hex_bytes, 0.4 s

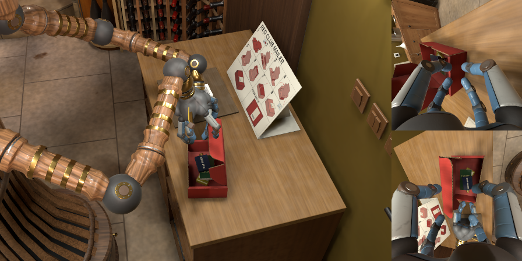R 17 1261 1068, 29 96 1, -71 21 68, 103, tips 0 -62 178, 61 0 179, 0 61 179, -62 0 179. L 6 1462 1197, 3 69 -73, -74 50 45, 40, tips 0 30 179, 30 0 179, 0 -30 179, -30 0 178. Base. Camera 2329, 0 77 64, 100 0 0

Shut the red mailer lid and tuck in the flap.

73974084A5DDA147FA78E8008008008008008008008008008008008007FA801800800800800CA6800800800800800800800800800800800800800800800
